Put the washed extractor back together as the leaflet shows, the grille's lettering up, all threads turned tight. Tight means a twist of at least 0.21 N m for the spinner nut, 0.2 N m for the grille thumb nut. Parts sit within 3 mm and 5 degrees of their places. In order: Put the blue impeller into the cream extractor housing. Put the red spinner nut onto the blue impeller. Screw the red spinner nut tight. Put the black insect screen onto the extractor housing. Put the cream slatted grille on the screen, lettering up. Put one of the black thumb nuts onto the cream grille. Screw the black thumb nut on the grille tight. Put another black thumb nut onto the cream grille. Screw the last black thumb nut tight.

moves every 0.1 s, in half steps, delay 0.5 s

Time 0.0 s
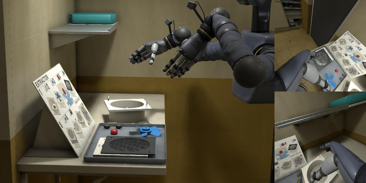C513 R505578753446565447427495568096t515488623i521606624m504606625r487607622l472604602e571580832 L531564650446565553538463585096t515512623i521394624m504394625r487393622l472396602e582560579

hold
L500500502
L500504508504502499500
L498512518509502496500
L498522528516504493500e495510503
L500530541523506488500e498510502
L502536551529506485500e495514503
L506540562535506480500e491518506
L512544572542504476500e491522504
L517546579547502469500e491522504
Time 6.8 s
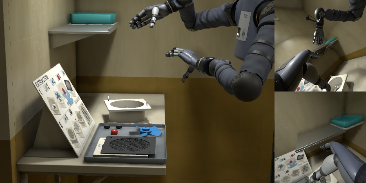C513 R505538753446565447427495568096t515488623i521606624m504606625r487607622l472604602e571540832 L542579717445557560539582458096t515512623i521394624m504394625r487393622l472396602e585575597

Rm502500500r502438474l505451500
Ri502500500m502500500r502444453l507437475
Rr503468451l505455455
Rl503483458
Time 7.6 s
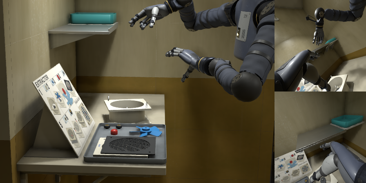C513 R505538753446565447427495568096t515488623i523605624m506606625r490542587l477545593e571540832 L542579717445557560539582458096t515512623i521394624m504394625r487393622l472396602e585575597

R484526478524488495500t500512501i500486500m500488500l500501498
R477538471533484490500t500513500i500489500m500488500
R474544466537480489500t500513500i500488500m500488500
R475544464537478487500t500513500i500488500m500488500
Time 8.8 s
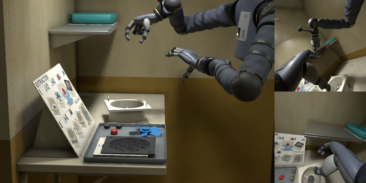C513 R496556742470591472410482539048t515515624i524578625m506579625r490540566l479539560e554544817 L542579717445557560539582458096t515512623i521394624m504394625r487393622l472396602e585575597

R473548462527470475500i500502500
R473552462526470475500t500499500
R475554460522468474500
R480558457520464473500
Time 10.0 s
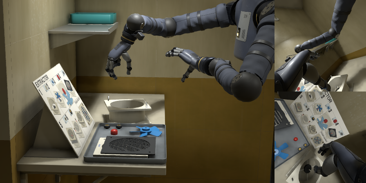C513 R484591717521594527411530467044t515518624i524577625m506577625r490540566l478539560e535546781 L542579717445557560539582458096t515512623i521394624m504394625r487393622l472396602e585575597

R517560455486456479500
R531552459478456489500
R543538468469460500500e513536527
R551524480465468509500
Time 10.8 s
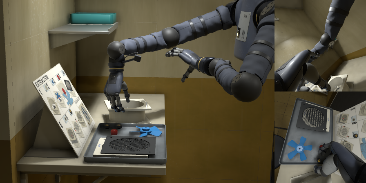C513 R488616698532587537462547421044t515517624i524577625m506577625r490540566l478539560e536554756 L542579717445557560539582458096t515512623i521394624m504394625r487393622l472396602e585575597

R549518489472478519500
R532526494481486513500
R517528497491492506500
R506518499
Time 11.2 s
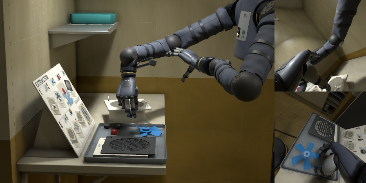C513 R500621693514598517480519404044t515517624i524577625m506577625r490540566l478539560e542566775 L542579717445557560539582458096t515512623i521394624m504394625r487393622l472396602e585575597

hold
R500500500500500500500
hold
R500502500
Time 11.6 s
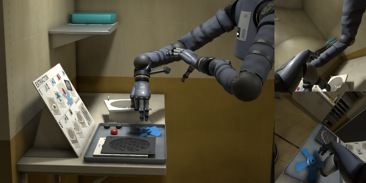C513 R509626691501600501493501400044t515517624i524577625m506577625r490540566l478539560e548572782 L542579717445557560539582458096t515512623i521394624m504394625r487393622l472396602e585575597

R500510500
R498518498
R498524498
R498526498
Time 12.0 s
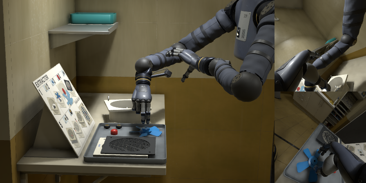C513 R509627690500600500494500400044t515517624i524577625m506577625r490540566l478539560e549573782 L542579717445557560539582458096t515512623i521394624m504394625r487393622l472396602e585575597

R500528500
R502524500
R500520500
R500512498
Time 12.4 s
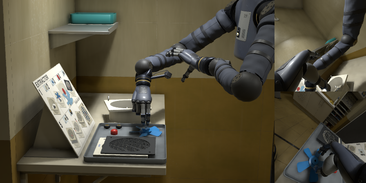C513 R509630690500600500494500400044t515517624i524577625m506577625r490540566l478539560e549574781 L542579717445557560539582458096t515512623i521394624m504394625r487393622l472396602e585575597

R500506500
hold
hold
Ri500496500m500495500
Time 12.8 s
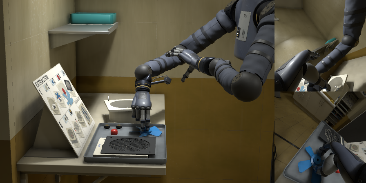C513 R509635690500600500494500400044t515517624i524577625m506577625r490540566l478539560e550576780 L542579717445557560539582458096t515512623i521394624m504394625r487393622l472396602e585575597

hold
Ri500496500m500495500
Ri500495500m500495500
Rm500495500
Ri500495500m500495500
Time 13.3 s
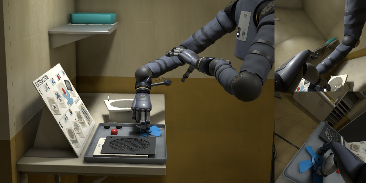C513 R509636690500600499494499400044t515517624i524576625m506577625r490540566l478539560e550576779 L542579717445557560539582458096t515512623i521394624m504394625r487393622l472396602e585575597

Ri500495500m500495500
Ri500496500m501500500
Ri500496500
Ri500496500
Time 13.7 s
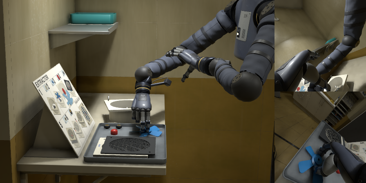C513 R509636690500600499494499400040t515517624i524573625m506570625r490540566l478539560e550576779 L542579717445557560539582458096t515512623i521394624m504394625r487393622l472396602e585575597

Ri500495500m500501500
Ri500495500
Ri500495500
Ri500495500
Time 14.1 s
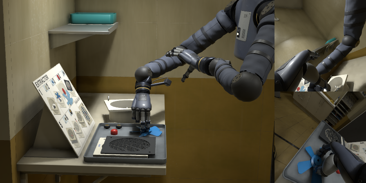C513 R509636690500600499494499400036t515517624i524568625m506567626r490540566l478539560e550576779 L542579717445557560539582458096t515512623i521394624m504394625r487393622l472396602e585575597

Ri500494500
Rt500508499i499498499m500496499r500500499
Rt501514498i499496498m499493498r500500497l501500498
Rt501520497i498493497m499491497
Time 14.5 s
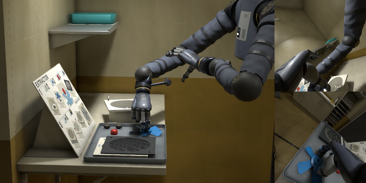C513 R509636690500600499494499400034t515517624i524564626m507568626r490540566l478539560e550576779 L542579717445557560539582458096t515512623i521394624m504394625r487393622l472396602e585575597

Rt502518497r500500497l501501497
Rt502518496i498489496m500492497r500500497
Rl501500498
Rr500500497l500500498
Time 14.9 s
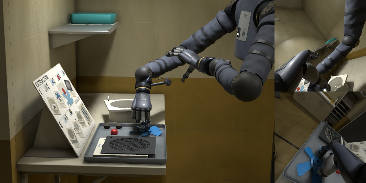C513 R509636690500600499494499400031t515518624i524561626m507566625r490540566l478539559e550576779 L542579717445557560539582458096t515512623i521394624m504394625r487393622l472396602e585575597

hold
R500492502t502518497i498489497r500501497l500500498
R500470502502498500500
R488444508502496502500t502519496i499490497r500501497l500501498e481472515
R473428521500488502500t502516497i499491497m500493497l500501498
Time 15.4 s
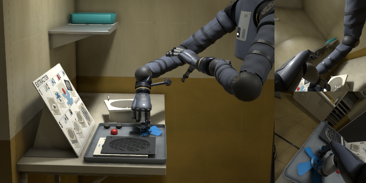C513 R509636690500600499494499400029t514519624i524562625m506565625r490540561l479540555e550576779 L542579717445557560539582458096t515512623i521394624m504394625r487393622l472396602e585575597

R462424539500484500500t502513498i499493498m500494498r500501498
R455430552500482498500t502513498i498491497l500501498
R459440563500482498500i498490497r499501499
R467450575500486500500t502514497m500497499r499502499
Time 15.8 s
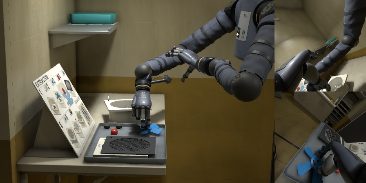C513 R508630691500600500495500400028t514520624i524562626m506565625r490541558l479540553e549573781 L542579717445557560539582458096t515512623i521394624m504394625r487393622l472396602e585575597

R477460585500490500500t502515496i498489496
R485472593m500496498
R493484596t502516496i498488496
R497492597500502498500e524484562
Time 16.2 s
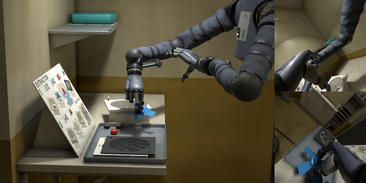C513 R499615701500600500508500400025t514522624i525563626m506562624r490542556l478542551e544565786 L542579717445557560539582458096t515512623i521394624m504394625r487393622l472396602e585575597

R491496596
R483500595500504500500
R477506583
R476512560502504500500
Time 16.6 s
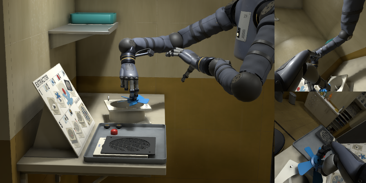C513 R495609720499600500512500401025t514522624i525564626m506561624r490543555l478542551e547562797 L542579717445557560539582458096t515512623i521394624m504394625r487393622l472396602e585575597

R483512535
R493506515
hold
R500500500
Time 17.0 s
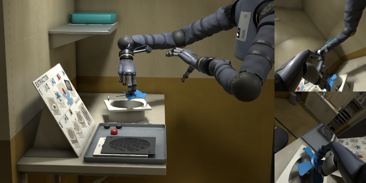C513 R492609740499600499510500401025t514522624i525563626m506561624r490543555l478542550e552559807 L542579717445557560539582458096t515512623i521394624m504394625r487393622l472396602e585575597

hold
hold
R499518496
R497536493
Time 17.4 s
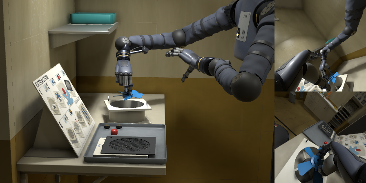C513 R490611745499600500509500400025t514522624i525563626m506561624r490543555l478542550e552559807 L542579717445557560539582458096t515512623i521394624m504394625r487393622l472396602e585575597

R497546493
R497542495
R500526498
hold
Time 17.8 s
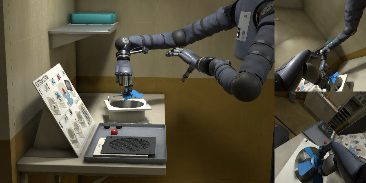C513 R489612745499600500509500400025t514522624i525563626m506561624r490543555l478542550e552560807 L542579717445557560539582458096t515512623i521394624m504394625r487393622l472396602e585575597

hold
hold
R500500500
R500506500
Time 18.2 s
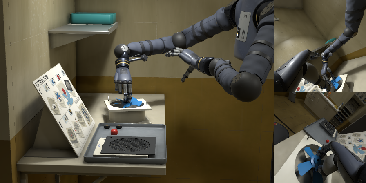C513 R489620744500600500509500400025t514522624i525563626m506561624r490543555l478542550e552563804 L542579717445557560539582458096t515512623i521394624m504394625r487393622l472396602e585575597

R500510500
R500510500
R500510500
R500512500
R500512500
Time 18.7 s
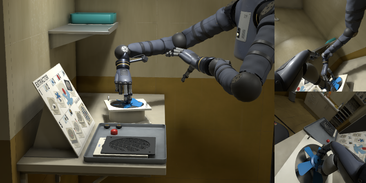C513 R489620744499600500509500400025t514522624i525563626m506561624r490543555l478542550e552563804 L542579717445557560539582458096t515512623i521394624m504394625r487393622l472396602e585575597

R500512500
R500512500
R500510500
R502512500
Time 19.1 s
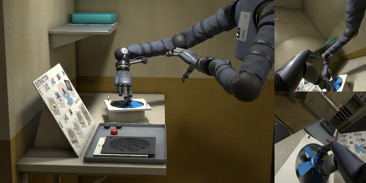C513 R489623744499600500509500400025t514522624i525563626m506561624r490543555l478542550e552564803 L542579717445557560539582458096t515512623i521394624m504394625r487393622l472396602e585575597

R502514502
R500512502e498498498
R500510502e496496497
R500510502t504516497
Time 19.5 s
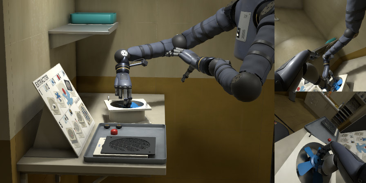C513 R489625743499600500509500400025t514522624i525564626m506562624r490543555l478542550e552565802 L542579717445557560539582458096t515512623i521394624m504394625r487393622l472396602e585575597

R500512502
R500512502
R502510502
R502508500
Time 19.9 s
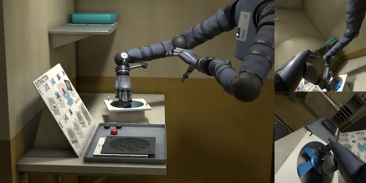C513 R489628743499600500509500400025t514522624i525564626m506562624r490543555l478542550e552565802 L542579717445557560539582458096t515512623i521394624m504394625r487393622l472396602e585575597

hold
hold
Rt502512497i498490497m500497499
Rt501504499i499497499m500499500
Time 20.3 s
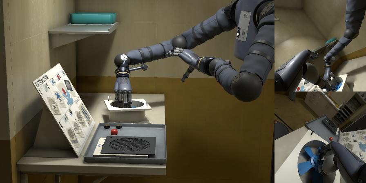C513 R489630744499600500509500400025t514523624i525564626m506562624r490543555l478542550e552566801 L542579717445557560539582458096t515512623i521394624m504394625r487393622l472396602e585575597

Rt500499500i500501500m500501500
Rt500498500i500503500m500502500
Rt500497500i500504500m500503500
Rt500496500i500505500m500504500
R500502500t501491500i500515499m500511501r500498504l501498504
Rt501491500i500516499m500510501l500499503
Rt501494500i499514499m500508501r500498507l501498506
Rt500501500i498507499m500504501r500500504l500499502
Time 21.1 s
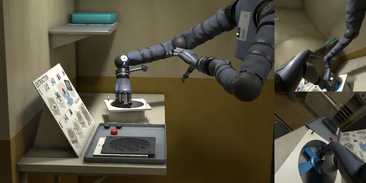C513 R489631744499600500509500400028t514521624i525565626m507563624r490543555l478542550e552566801 L542579717445557560539582458096t515512623i521394624m504394625r487393622l472396602e585575597

Rt500505501r500500502l501498503
Rt500505500i499499500r500500502l501499503
Ri501495501
Rt500503500i501499501m500499500r500499503l500501503
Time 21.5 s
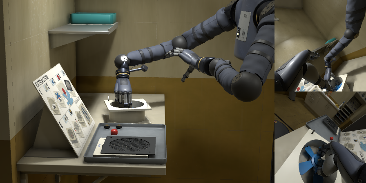C513 R489631744499600500509500400049t515512624i525579625m507574625r490541559l478540554e552566801 L542579717445557560539582458096t515512623i521394624m504394625r487393622l472396602e585575597

Rt500508499i500497500m500496499r500499501l500501500
R500496500i500498500r500500499l500501498
R500472500t501508499i500497500m500496499r500500497
R500446498t501507499i500496500m500496499l501500497
